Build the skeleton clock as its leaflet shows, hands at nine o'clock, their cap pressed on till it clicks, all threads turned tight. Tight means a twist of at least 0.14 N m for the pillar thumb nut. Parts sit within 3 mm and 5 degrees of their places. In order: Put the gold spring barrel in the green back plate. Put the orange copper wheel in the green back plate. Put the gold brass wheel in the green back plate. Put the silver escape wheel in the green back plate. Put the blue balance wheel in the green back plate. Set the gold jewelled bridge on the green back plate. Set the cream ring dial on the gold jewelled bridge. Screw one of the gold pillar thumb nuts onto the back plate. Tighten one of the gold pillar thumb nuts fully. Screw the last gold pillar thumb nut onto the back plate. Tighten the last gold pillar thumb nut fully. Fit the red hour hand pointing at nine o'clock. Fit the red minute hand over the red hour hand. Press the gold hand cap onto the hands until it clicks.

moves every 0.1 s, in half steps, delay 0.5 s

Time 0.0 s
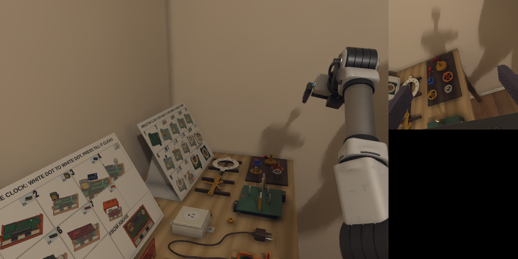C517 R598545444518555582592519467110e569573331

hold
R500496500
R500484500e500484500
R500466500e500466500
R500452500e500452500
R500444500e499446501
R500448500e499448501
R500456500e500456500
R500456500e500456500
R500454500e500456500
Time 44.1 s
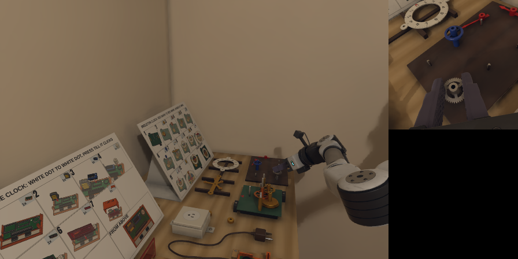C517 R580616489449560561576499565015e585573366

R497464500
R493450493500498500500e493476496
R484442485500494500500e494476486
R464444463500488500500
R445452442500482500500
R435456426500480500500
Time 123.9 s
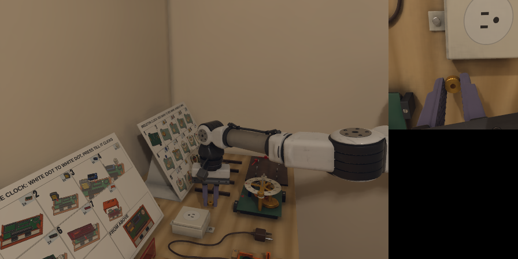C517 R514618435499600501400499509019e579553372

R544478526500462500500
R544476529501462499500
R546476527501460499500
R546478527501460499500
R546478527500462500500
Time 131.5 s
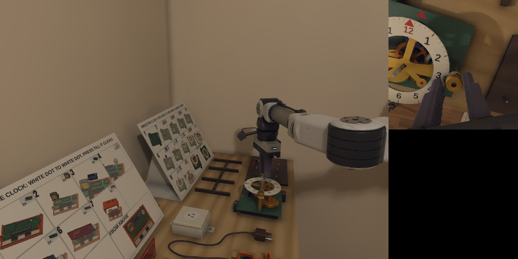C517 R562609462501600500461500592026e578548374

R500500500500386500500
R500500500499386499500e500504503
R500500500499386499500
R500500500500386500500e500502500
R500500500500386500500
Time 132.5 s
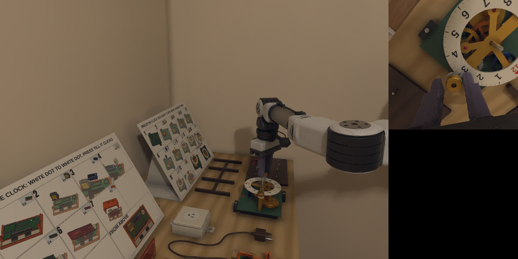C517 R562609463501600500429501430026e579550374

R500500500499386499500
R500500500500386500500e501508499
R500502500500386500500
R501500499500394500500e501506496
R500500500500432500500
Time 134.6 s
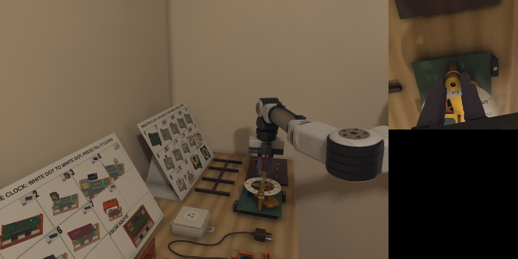C517 R561609463501600500597499475019e579554374

R503502500500614500500
R503502500500616500500e499490501
R501502499500616500500
R503502497500616500500
R503502497500614500500e499490501
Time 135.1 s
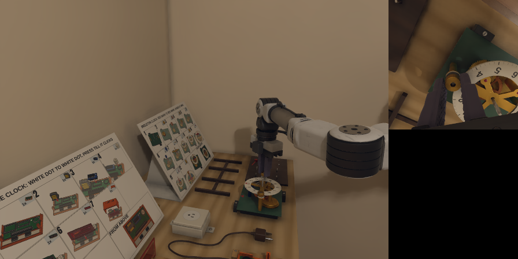C517 R561609463501600501534500406019e579552374

R503502497499614499500
R503502497499614499500
R503502497500616500500e500496500
R503502497500616500500
R501502499499614501500
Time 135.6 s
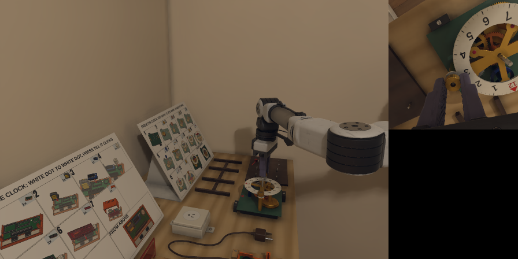C517 R561609463501600501437501422019e579551374

R501502499499614501500e499492504
R501502499500614500500
R500502497500614500500
R500502497500614500500e500494497
R501502499500614500500
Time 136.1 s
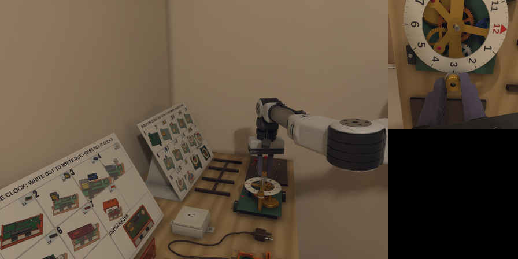C517 R562609463501600501401501513019e578549374

R501502499500614500500
R501502499501614501500e500492497
R501502499501614501500
R501502499500614500500
R501502499500614500500e500500500
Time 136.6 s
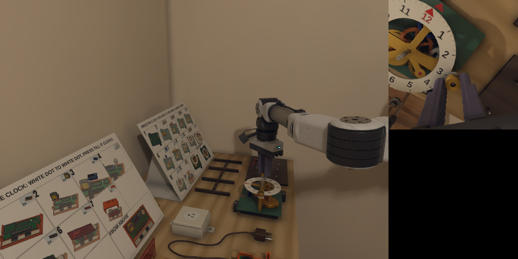C517 R562609463502600500460500592019e578548374

R501502499500614500500
R501502499500606500500e500498500
R501502499500568500500
R501502499500528500500
hold
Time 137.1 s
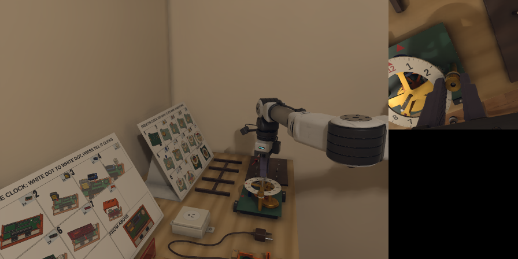C517 R562609463501600500557499582019e578547374

hold
R501502499499498499510
R501502499499498499507
hold
hold
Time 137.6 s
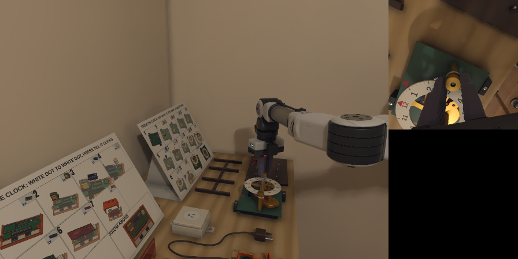C517 R562609463501600501594499533019e578546374

R500500500
hold
R500500500500492500500
R500500500500454500500e500498500
R500500500500412500500
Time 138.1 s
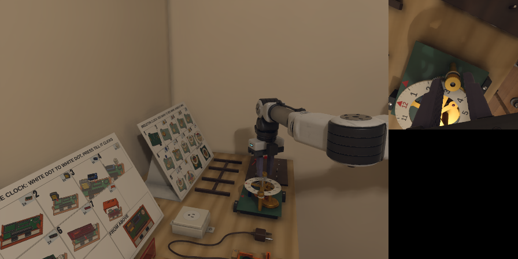C517 R562609462502600500594498534029e578546374

R500498500500390500500e500502500
R500500500500388500500
R500500500500386500500e499498504
R500500500499386499500
R500500500499386499500e500500500
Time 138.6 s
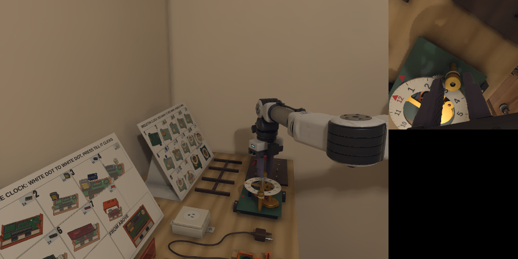C517 R562609462502600500585498553026e578546374

R500500500500386500500
R500500500499386501500e500500500
R500500500500386500500
R499500501500386500500e500504503
R500500500499386499500
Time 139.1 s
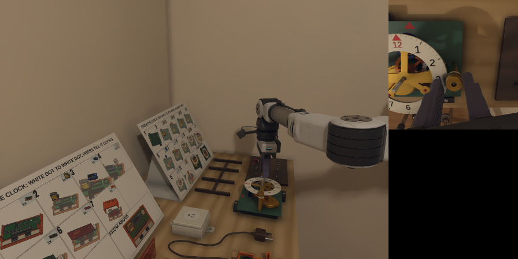C517 R562609462502600500498500600026e578547374

R501500501499388499500e500502503
R501500501500386500500
R500500500500386500500e500502500
R500500500500386500500
R499500499499386499500e500502500
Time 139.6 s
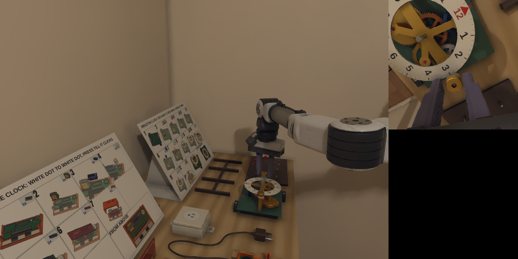C517 R562609462501600500413501550026e578548374

R500500500499386499500
R500500500500386500500e500502500
R500500500500386500500
R500500500500386500500e501506496
R500500500500386500500
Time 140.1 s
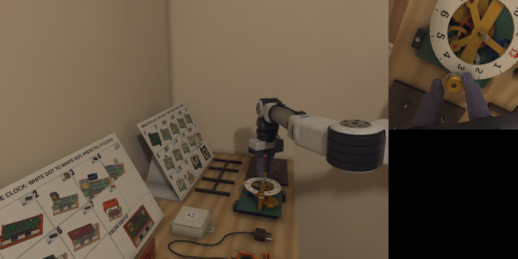C517 R562609463501600500412501452026e578549374

R500500500500388500500e500506503
R500500500499388499500
R500500500500386500500e500506503
R500500500500386500500
R500500500500386500500e501508499
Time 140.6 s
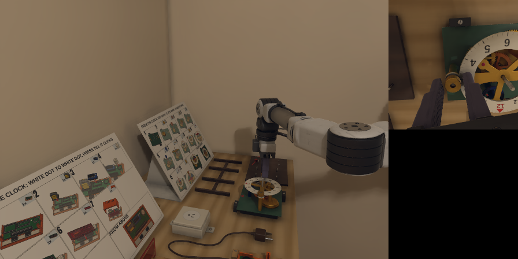C517 R562609463501600500496500400026e579551374

R500500500500394500500
R500500500500432500500e500500500
R500500500500474500500
hold
R500500500500500500500
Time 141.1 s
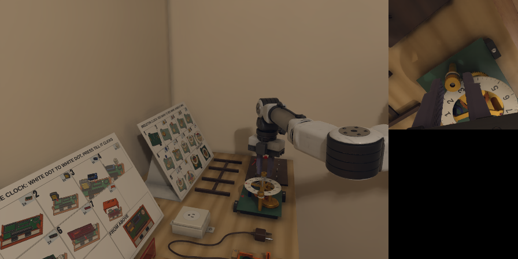C517 R562609463501600500589499454026e579554374

hold
R500502500500500500487
hold
R500500500
hold
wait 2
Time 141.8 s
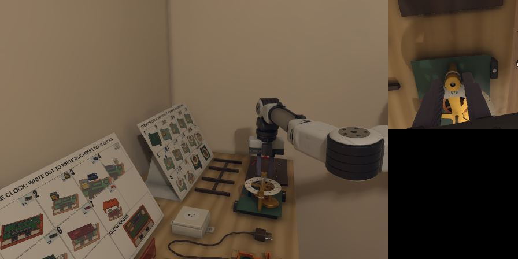C517 R562609463501600500598499483026e579554374

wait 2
R503500500500508500500
R503500500500546500500
R503500500500586500490
R503500500500608500500e499490501
R503500500500614500500
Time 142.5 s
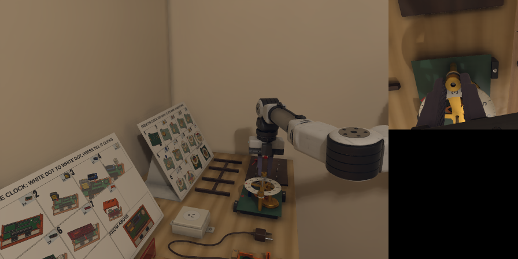C517 R561609463501600500598499483019e579554374

R501500499500616500500e499490501
R503500497500616500500
R503502497500614500500e499490501
R503502497499614499500
R503502497499614499500e499490501
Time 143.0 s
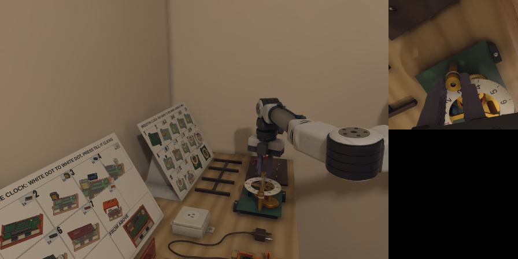C517 R561609463501600500578500437019e579553374

R503502497499614499500
R503502497499616499500
R503502497500616500500e500492497
R503502497500614500500
R503502497499614501500
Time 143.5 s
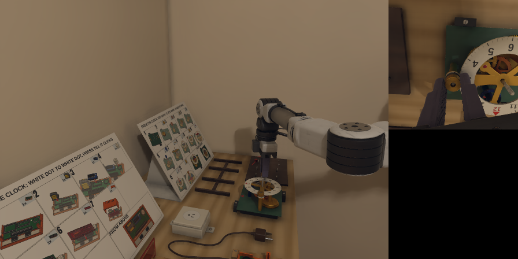C517 R561609463501600501486501401019e579551374

R503502497497614500500e499492504
R503502497497614500500
R501502496500616500500e500492497
R501502496500616500500
R501502496500614500500
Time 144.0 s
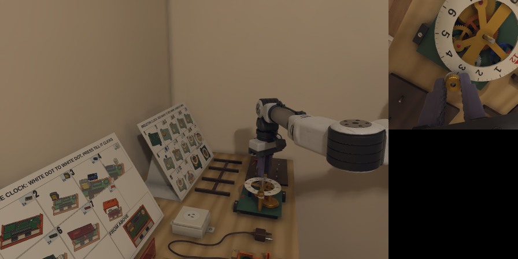C517 R561609463501600501408502460019e579549374

R503502497499614501500e500494497
R503502497499614501500
R503502497500614500500
R501500496499614499500e500496500
R501502496500616500500
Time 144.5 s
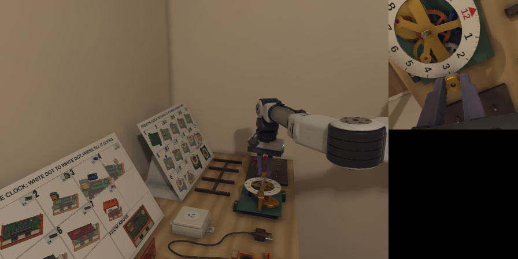C517 R562609463501600501418501558019e578548374

R500502497500616500500e500494500
R501502499500614500500
R501502499500614500500e499492504
R501502499499606501500
R501502499499570501500
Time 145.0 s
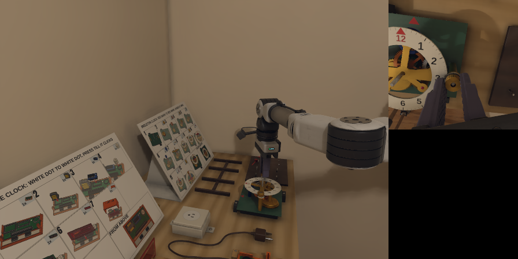C517 R562609463501600501506499600019e578547374

hold
hold
hold
R501500499499500499510
R501500499499500499507
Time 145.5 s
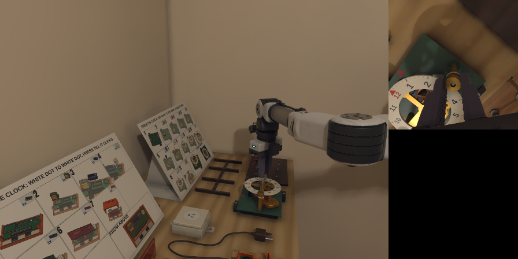C517 R562609463501600501588499548019e578546374

hold
hold
R501500499
hold
R500500500500476500500
R499500501500432500500e500500500
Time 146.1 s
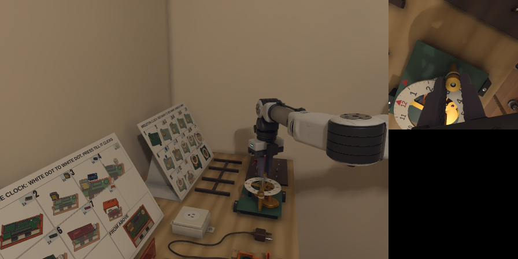C517 R562609463501600500593499537019e578546374

R499500501500400500500
R499500501500388500500e500500500
R500500500500386500500
R500500500500386500500e500500500
R500500500500386500500
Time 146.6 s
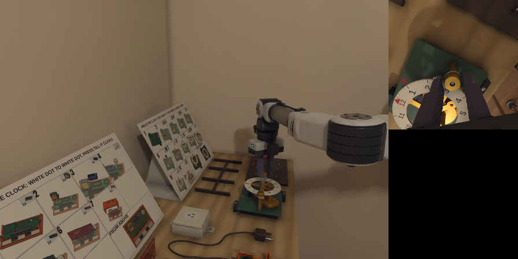C517 R562609462501600500591499542026e578546374

R500500500499386499500e500500500
R501500499499386499500
R500500500500386500500e500500500
R500500500500386500500
R500500500500386500500
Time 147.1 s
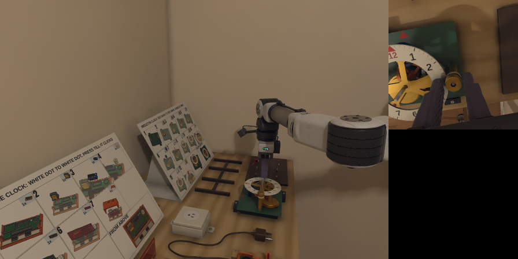C517 R562609463501600501516499599026e578547374

R500500500499386499500e500506503
R500500500499386499500
R500500500500386500500e500500500
R500500500500386500500
R500500500500386500500e500502500
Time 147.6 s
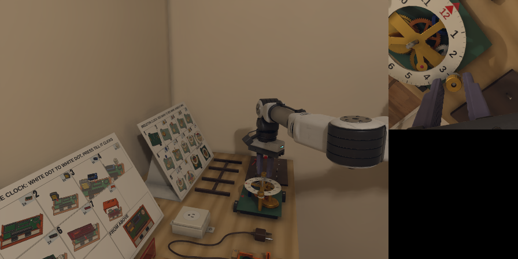C517 R562609462501600501424501565026e578548374

R500500500499386499500
R500500500499388499500e500506503
R500500500500388500500
R501500501500386500500e500502500
R501500501500386500500
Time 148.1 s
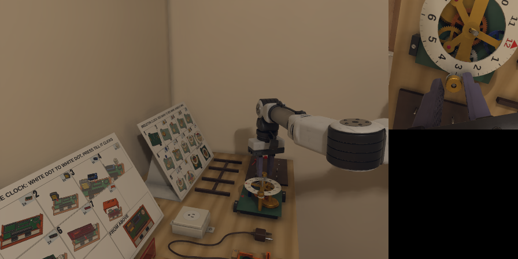C517 R562609462501600501405501468026e578549374

R500500500500386500500e500504503
R500500500500386500500
R500500500500386500500e500506503
R499500501499386499500
R499500501499386499500e500506503
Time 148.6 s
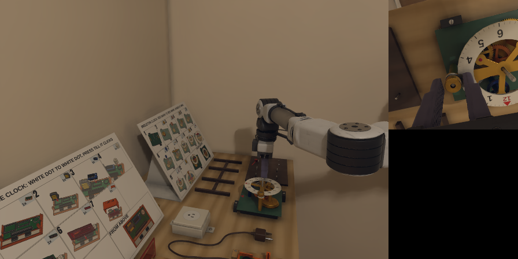C517 R562609463501600500489501401026e579551374

R500500500500386500500
R500500500500410500500
R500500500500454500500e501502496
hold
hold
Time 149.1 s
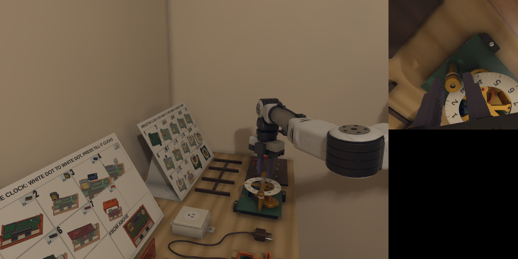C517 R562609463501600500572499431026e579553374

hold
R500500500500500500487
hold
hold
hold
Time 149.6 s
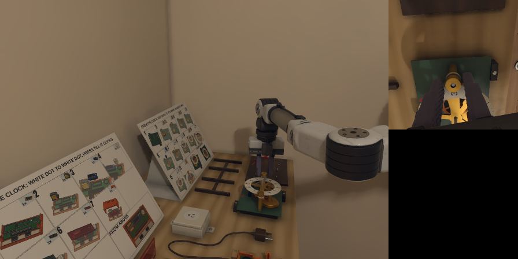C517 R562609463501600500599499486026e579554374

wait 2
R501500501500526500500
R501500499500568500500
R501500499500600500490e499488499
R501502499500612500500
R501502499500614500500
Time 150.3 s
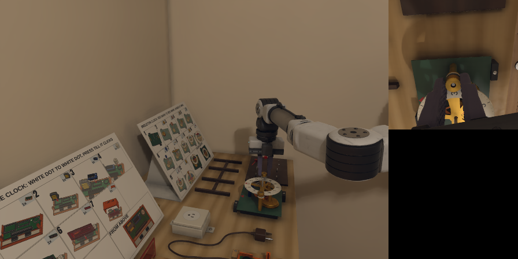C517 R562609463501600500599499486018e579554374

R501502499500614500500e500492497
R501502499500614500500
R501502499500614500500e499490501
R501502499500612500500
R501502499500612500500e499490501
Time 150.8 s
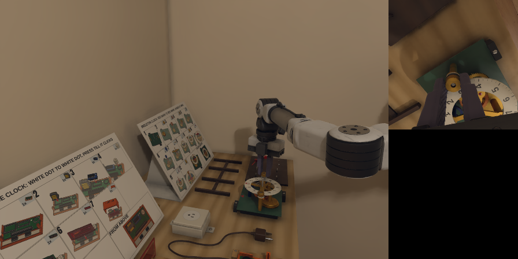C517 R562609463501600500565500424018e579552374

R501502499500614500500
R501502499500614500500
R500502500500614500500e499494504
R500502500500614500500
R500502500500612500500
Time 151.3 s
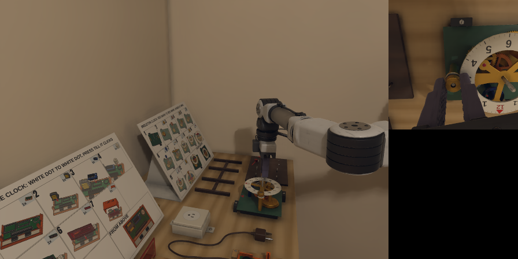C517 R562609463501600501478501402018e579551374

R501502501500612500500e500496500
R501502501500614500500
R503502500500614500500e499492504
R503502500500614500500
R503502500500614500500e500496500
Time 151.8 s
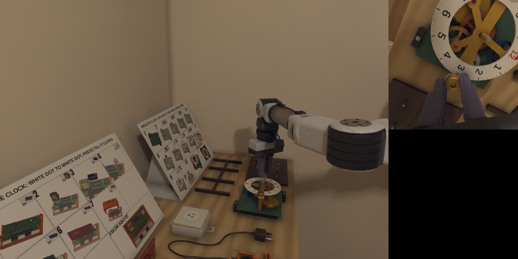C517 R562609463501600501405501468018e578549374

R503502500500614500500
R503502500500614500500e500496500
R503502500500614500500
R503502500500612500500e500492497
R503502500501612499500
